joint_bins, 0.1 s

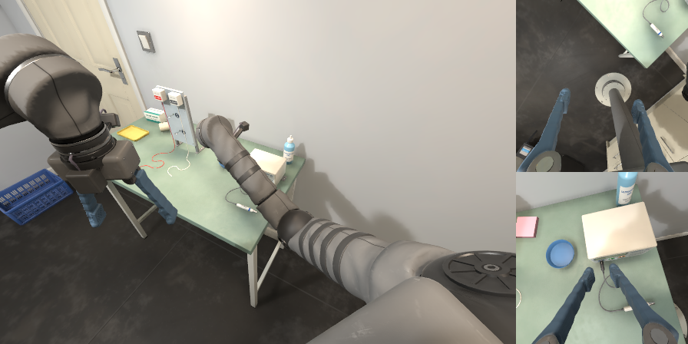R joints 44 2 -20 81 111 144 -172, 666 -237 898, 28 -39 -88, -82 -57 -1, 31. L joints 115 31 -98 115 -101 103 -153, 416 75 1091, 0 0 -100, -38 -92 0, 124. Camera 95 -35 1432, 66 -31 -68, -43 -90 0

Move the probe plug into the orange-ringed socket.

128 129 127 128 129 128 129 63 128 128 128 128 128 128 128 255
